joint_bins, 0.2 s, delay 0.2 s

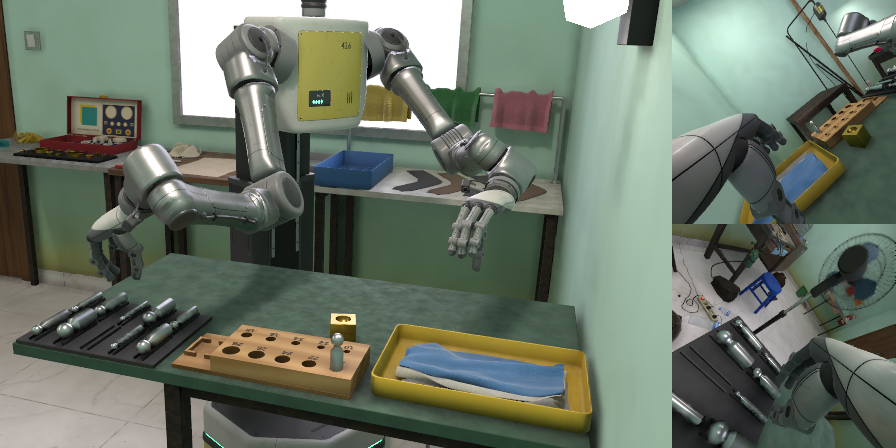R joints 36 15 75 82 -71 -111 59, 281 -657 877, -13 29 -95, -86 -51 -3, 32, tips 15 26 134, 25 75 136, 7 75 135, -11 44 71. L joints 53 1 -34 65 69 -46 -39, 716 -213 927, 13 -48 -87, -24 84 -49, 93, tips 10 4 133, 25 -106 136, 6 -106 136, -11 -107 132. Torso joints 767. Base. Camera 1356 -1152 1303, -69 66 -28, 69 73 2

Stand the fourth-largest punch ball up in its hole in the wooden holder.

131 127 144 122 120 144 130 80 128 128 128 128 128 128 128 128 128 128 128 128 128 128 128 128 128 128 128 231 128 128 128 128 128 128 128 128 128 128 128 128 128 128 128 128
